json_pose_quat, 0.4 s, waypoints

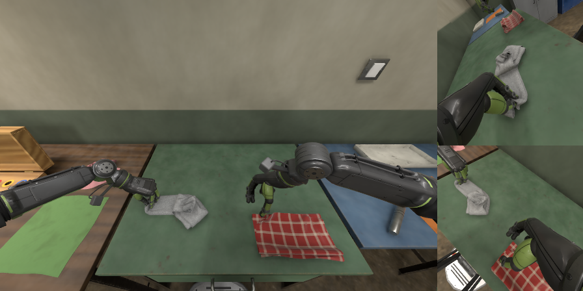R 327 -118 972, -45 21 -87, 87 32 -37, 48, tips 15 15 124, 24 78 126, 7 78 125, -10 40 66, -22 39 59. L 402 279 837, -9 -2 -100, -13 99 -1, 0, tips 15 -39 125, 26 -49 125, 5 -50 124, -10 -40 59, -21 -40 53. Base. Head 0 41. Camera 106 1 1412, 75 0 -66, 0 -100 0
{"right": {"position": [0.327, -0.118, 0.972], "rotation": [0.251, -0.581, -0.773, 0.054], "gripper": 0.048, "thumb": [0.015, 0.015, 0.124], "index": [0.024, 0.078, 0.126], "middle": [0.007, 0.078, 0.125], "ring": [-0.010, 0.040, 0.066], "little": [-0.022, 0.039, 0.059]}, "left": {"position": [0.402, 0.279, 0.837], "rotation": [0.044, 0.065, -0.997, 0.009], "gripper": 0.000, "thumb": [0.015, -0.039, 0.125], "index": [0.026, -0.049, 0.125], "middle": [0.005, -0.050, 0.124], "ring": [-0.010, -0.040, 0.059], "little": [-0.021, -0.040, 0.053]}, "base": [0.000, 0.000, 0.000], "head": [0.000, 0.715]}

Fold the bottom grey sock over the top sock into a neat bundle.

{"right": {"index": [0.024, 0.079, 0.126], "middle": [0.006, 0.079, 0.125], "little": [-0.021, 0.039, 0.059]}, "left": {"position": [0.402, 0.270, 0.859], "rotation": [0.045, 0.065, -0.997, 0.001], "thumb": [0.017, -0.061, 0.117], "index": [0.021, -0.038, 0.121], "middle": [0.006, -0.043, 0.120], "ring": [-0.010, -0.042, 0.056], "little": [-0.021, -0.040, 0.052]}}
